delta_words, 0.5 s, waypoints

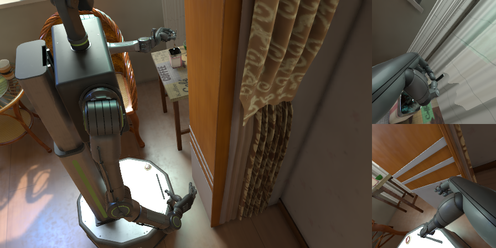R -94 1483 805, -35 39 85, 94 13 33, 114, tips 18 -13 147, 25 124 148, 5 124 149, -15 125 145, -34 123 122. L -105 1119 1687, 93 29 23, 24 0 -97, 0, tips 21 -44 128, 22 -64 129, 8 -52 80, -12 -49 72, -26 -48 64. Camera 1950, -3 76 65, 100 4 0

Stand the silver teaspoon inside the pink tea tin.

R right 0t500500500i500500500m500499500r500500500l500500500 L left 9 down 58 away 3 tipaway 1 ccw 1 tipright 1 open 1t500497498i501504498m500500500r500500500l500500499
